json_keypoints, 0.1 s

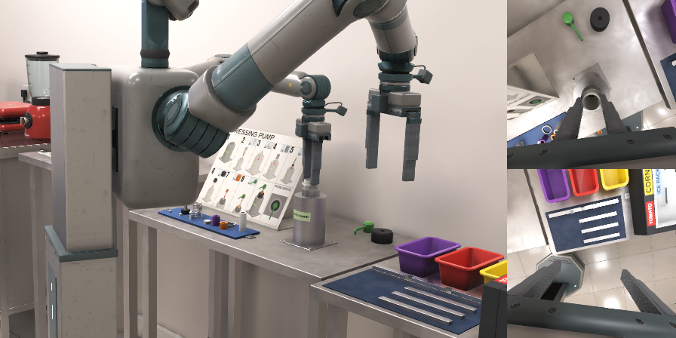R 479 -313 318, 0 0 -100, 0 -100 0, 128. L 567 201 188, 0 0 -100, 0 -100 0, 37. Base. Camera -384 -1582 602, 39 90 -19, 92 -39 3
{"right": {"points": [479.3, -313.0, 437.9, 479.0, -238.9, 318.0, 479.0, -386.9, 317.8]}, "left": {"points": [566.8, 201.5, 308.1, 566.7, 172.6, 188.2, 566.5, 229.5, 188.0]}, "base": [0.0, 0.0, 0.000]}

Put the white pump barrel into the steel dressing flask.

{"right": {"points": [479.0, -313.0, 438.0, 478.8, -239.0, 318.0, 478.9, -387.0, 318.0]}, "left": {"points": [566.7, 201.5, 294.1, 566.8, 177.7, 174.2, 566.7, 224.6, 174.0]}, "base": [0.1, -0.1, 0.000]}
